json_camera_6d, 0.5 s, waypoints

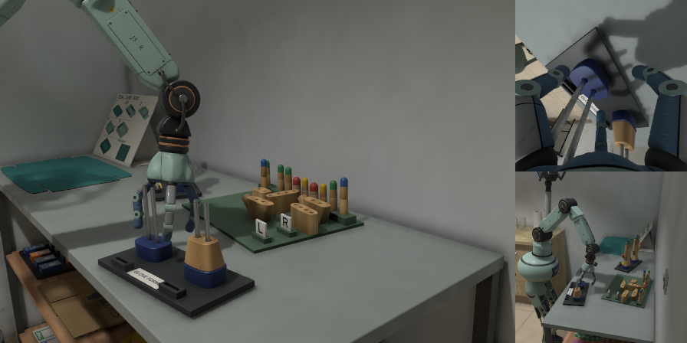R -182 110 915, -12 99 7, 96 13 -26, 100, tips 0 -58 146, 50 29 146, -51 29 147. Base. Camera 372, -3 -97 -22
{"arm": {"position": [-0.182, 0.110, 0.915], "rotation": [0.270, -0.034, 0.962, 0.956, 0.131, -0.264], "gripper": 0.100, "thumb": [0.000, -0.058, 0.146], "index": [0.050, 0.029, 0.146], "middle": [-0.051, 0.029, 0.147]}, "base": [0.000, 0.000, 0.000]}

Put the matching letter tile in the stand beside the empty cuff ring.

{"arm": {"position": [-0.179, 0.011, 0.900], "rotation": [0.270, -0.034, 0.962, 0.956, 0.133, -0.263], "gripper": 0.100, "thumb": [0.000, -0.059, 0.146], "index": [0.050, 0.029, 0.146], "middle": [-0.051, 0.029, 0.147]}, "base": [0.000, 0.000, 0.000]}
